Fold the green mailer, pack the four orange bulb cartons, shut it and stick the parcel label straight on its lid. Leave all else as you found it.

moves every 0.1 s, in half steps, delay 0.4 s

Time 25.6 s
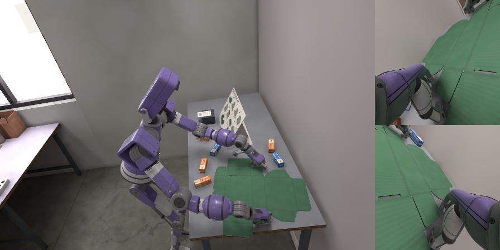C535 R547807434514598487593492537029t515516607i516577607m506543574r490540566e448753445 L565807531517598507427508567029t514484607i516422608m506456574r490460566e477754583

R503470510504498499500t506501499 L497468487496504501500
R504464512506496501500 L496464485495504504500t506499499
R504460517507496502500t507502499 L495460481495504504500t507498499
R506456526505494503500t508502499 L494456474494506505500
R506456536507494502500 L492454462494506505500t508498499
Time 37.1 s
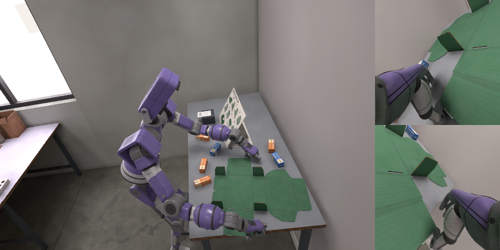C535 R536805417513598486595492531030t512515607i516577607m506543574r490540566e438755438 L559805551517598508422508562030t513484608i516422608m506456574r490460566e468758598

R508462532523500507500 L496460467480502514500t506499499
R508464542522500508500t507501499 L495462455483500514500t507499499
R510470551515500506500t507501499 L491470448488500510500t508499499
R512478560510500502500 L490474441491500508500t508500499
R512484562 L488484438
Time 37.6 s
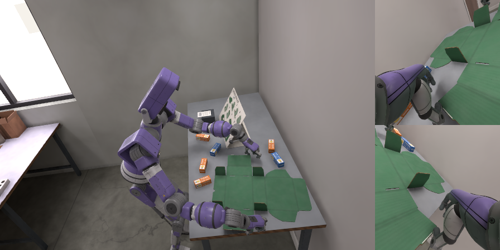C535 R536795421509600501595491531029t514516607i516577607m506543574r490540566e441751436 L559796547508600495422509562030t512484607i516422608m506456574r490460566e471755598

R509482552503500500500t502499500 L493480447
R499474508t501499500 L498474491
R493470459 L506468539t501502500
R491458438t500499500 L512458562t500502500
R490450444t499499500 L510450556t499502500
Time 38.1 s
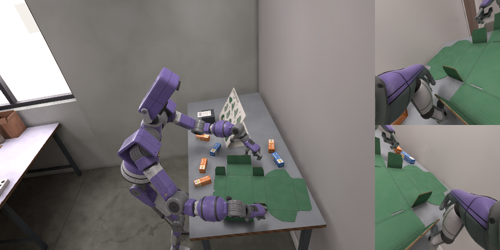C535 R539789435506599509595491531028t519517606i516577607m506543574r490540566e443752439 L556789533502599489422508562029t519483606i516422608m506456574r490460566e474754592

R494442461t498499500 L508442538t498501500
R497446484t498499500 L503444516
R500464497t498499500 L501464504t498500499
R500484500t498499500 L500486500500500500500t498500499
Rt499500500 Lt498500500
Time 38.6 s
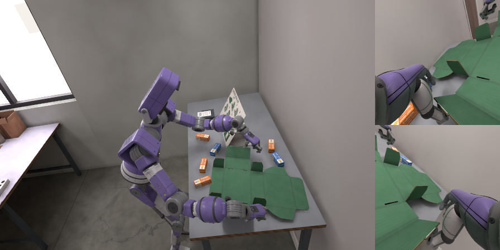C535 R537778424506599509595491531030t518516607i516577607m506543574r490540566e444746433 L558778544502599489422509562030t519484607i516422608m506456574r490460566e476750599

Lt499500500
hold
Li500499500
Lt501507507i500489504m500498509r500500503
Lt502522513i501471506m498482529r499495523
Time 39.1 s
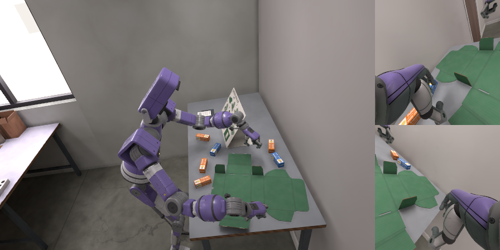C535 R537773423506599509595491531030t516516607i516577607m506543574r490540566e444745432 L558773545502599489422509562030t516484607i516422608m506456574r490460566e477749600

Lt501537508i503457500m497442539r497462546
Lt498543493i505462495m498420523r495425539
Lt496530488m500437504r499422515
Lt498515490i503491496m501469494
Lm501488495
Lt501502497r500489494
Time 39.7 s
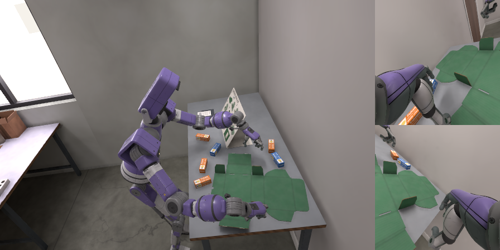C535 R537773423506599509595491531030t516516607i516577607m506543574r490540566e444745432 L558774545502599489422509562096t517520617i518379611m503405617r487425613e477749600

Ri500502501 Lr500493496
Rt501493507i499511504m499503509r500500503 Lt500501499m500499499
Rt501479512i501529506m498520531r499505523
Rt500464509i503543501m498558540r497538546
Rt498457493i505538495m499580523r495575539
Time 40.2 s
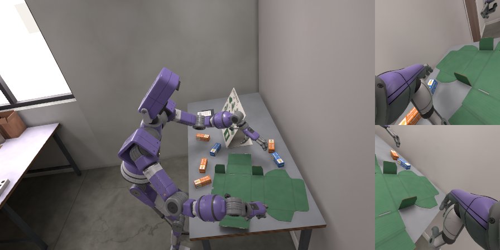C535 R537773423506599509595491531030t516516607i516578608m506543574r490540566e444745432 L558773545502599489422509562096t515536606i521370607m504370608r487370605e477749600

Rm500562504r499578515
Rt498483489i503509496
Rt499492493m500512495
Rt500498497m500506497r500510494
R495500507498500501500t500506505i500495504m500497504r500500502 L497500503t500496504i500504504m500504504r500504504
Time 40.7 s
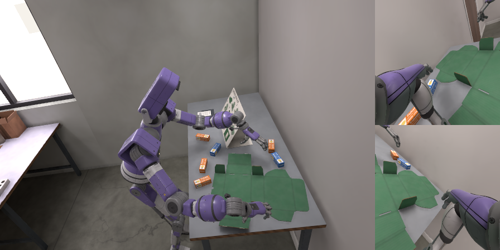C535 R537773423506599509595491531096t516472614i520627609m504619613r486607615e444745432 L558774545502599489422509562096t515536606i521370607m504370608r487370604e477749600

R482500525t500512510i500489509m500489509r500492508e484522508 L489502509498498501500t500490509i500510509m500510509r500510508
R467498548494502502500t500512509i500487510m500488509 L481504518497494503500t500489509i500512510m500512510r500512510
R448498573493504503500t500510506i500489508m500494504 L469506528497492505500t500490507i500513509m500513509r500512509
R438498589491504505500i500494504m500495503r500495503 L461508534495490507500t500493504i500514509m500513508r500511508
R433500596492504506500t500503502i500497502m500496503 L458510534495490507500t500495503i500513507m500512507r500512507
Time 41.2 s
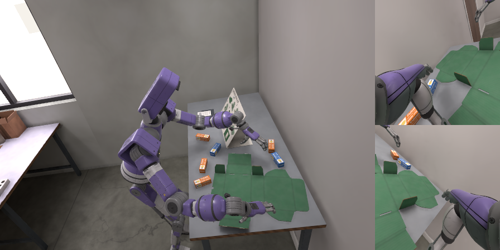C535 R535773425506599509595492531096t515469612i521625611m504624614r487624610e443746432 L557774545502599489421509561096t515533610i521374611m504374612r488374608e476749600

R437502600492504506500t500499500i500496501m500498501 L458512534495490507500t500496502i500513505m500512504r500513504
R448506604494504505500t500492495i500499500m500499500 L459512536495490507500t500496503i500513503m500512502r500513502
R466518607495502504500t500497498m500499500 L461514534495490507500t500494503i500508501m500511500r500511501
R490530608497500503500t500506503i500501500 L463522530495492507500t500492504i500510500m500512500r500512500
R509546603t501519507i500493502m500495501 L466532522494492505500t500490504i500512500m500512500r500512500
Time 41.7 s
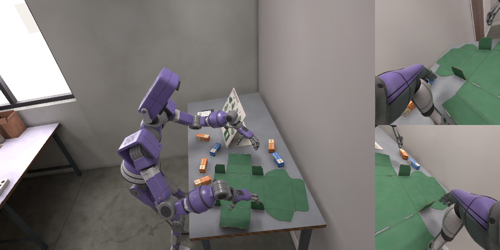C535 R520773447502600501596498527096t515479618i521613620m504615620r488615617e430757436 L548776553498599485416507554096t515520619i521395624m504394625r488393621e468753609

R517562594t501500500i500501500m500500501 L474542513494494505500t500488502i500512500m500512500r500512500
R515576573t500501500i500501500m500501500 L483546504497496503500t500489501i500512500m500512500r500511500
R511586545t500508502i500495502m500498501 L492548496498498501500t500491500i500505500m499505500r500505500
R505582519t500498499i500501499m500501500 L497542493498500501500t500489500i500504500m499505500r500504500
R501568507i500503499 L499532493498500501500t500487500m500502500r500502500
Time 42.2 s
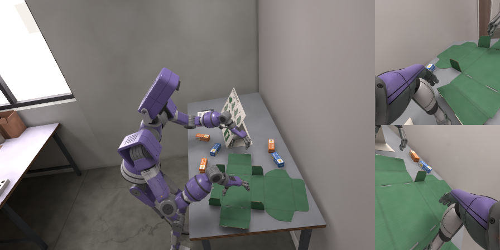C535 R518782473500600498596500526096t516486621i521610621m504612621r488615617e430764447 L539782560495598479412506547079t515508624i521414625m505413625r488413622e457756615

R500546503 L499522496t500488500
R500524503 Lt500495500i500504500m500502500
Li500501500m500501500
Lt500498500i500501500
Lt500497500i500498500m500499500
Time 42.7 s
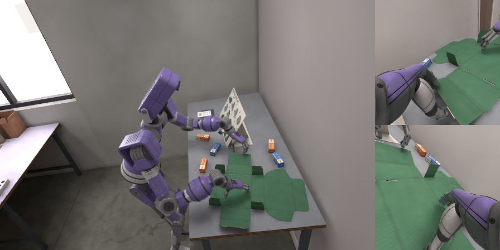C535 R519801479500600498596500526096t515481619i521614619m504614621r488615617e426768453 L538792559494597478412505547054t515490624i521421625m504421625r488420622e454759614

R500504500 Li500499500
R500514500
R500522500 L497508484498500501500
R500524500 L490526449494502502500
R498522501 L483528426
R497520500 L485500437500500500500
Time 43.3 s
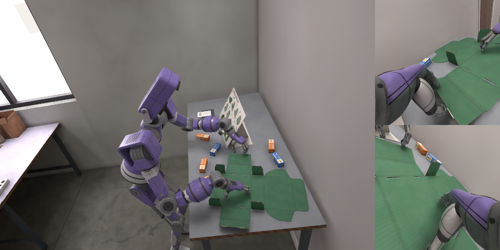C535 R519802480500600498596500526096t516480618i521614619m504614621r488615617e426769454 L538792559494597478412505547049t515486624i521422625m504421625r488420622e454759613

L491466454507498497500
L492446455512496493500
Rt500502501i500498501m500502500 L487446443516494492500
Rt500506502i500496501m500501500 L486452429518496490500
Rt500510503i500494502m500499500 L484466420516498492500
